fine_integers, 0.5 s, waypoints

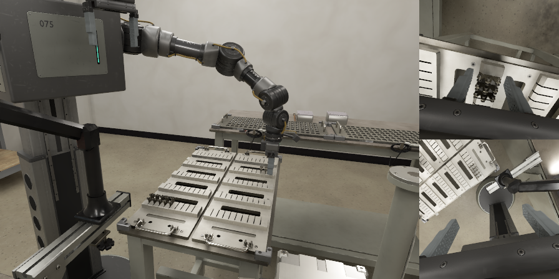R 317 20 501, 0 0 -100, 0 -100 0, 110. L 563 515 43, 0 0 -100, 36 -93 0, 54. Base. Camera 964 -421 479, -57 76 -31, 79 61 2
31668,1975,50109,31413,-12,1,11000,56309,51469,4259,-30867,-5698,14,5387,0,0,0

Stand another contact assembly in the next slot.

31627,1931,50135,31415,-8,4,11000,56279,51455,4222,-30887,-5875,-20,1387,-2,2,-4
